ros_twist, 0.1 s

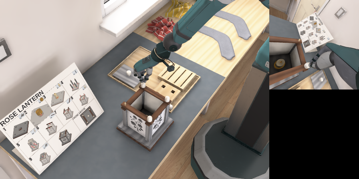R 445 -455 235, 0 0 -100, 63 -78 0, 0, tips 15 40 125, 17 52 126, 6 44 74. Base. Camera 1123 52 1197, -49 -40 -77, -63 78 -1

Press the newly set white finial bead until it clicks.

twist: {linear: {x: 0.000, y: 0.000, z: -0.040}, angular: {x: 0.00, y: 0.00, z: 0.00}}
gripper: {position: 0.000}
thumb: {thumb_x: 0.007, thumb_y: -0.028, thumb_z: 0.011}
index: {index_x: 0.000, index_y: 0.023, index_z: 0.008}
middle: {middle_x: 0.000, middle_y: 0.000, middle_z: -0.010}
cmd_vel: {linear: {x: 0.000, y: 0.000}, angular: {z: 0.00}}
